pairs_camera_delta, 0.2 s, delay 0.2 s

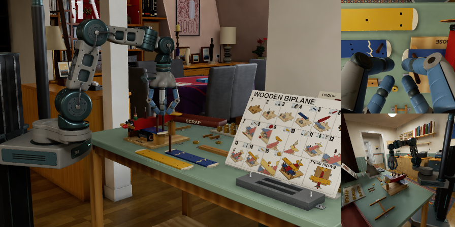R -30 -13 1591, -1 98 19, 7 -19 98, 25, tips 0 -22 157, 21 0 157, 0 22 157, -22 0 157. Base. Camera 470, 0 -98 -20

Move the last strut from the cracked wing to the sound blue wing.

position x=+27 y=+63 z=-30 rotation rx=-0.1 ry=+0.4 rz=-0.4 grip=+1 thumb thumb_x=+0 thumb_y=+0 thumb_z=+0 index index_x=+0 index_y=+0 index_z=+0 middle middle_x=+0 middle_y=+0 middle_z=+0 ring ring_x=+0 ring_y=+0 ring_z=+0 | base forward=+0 left=+0 turn_left=+0.0
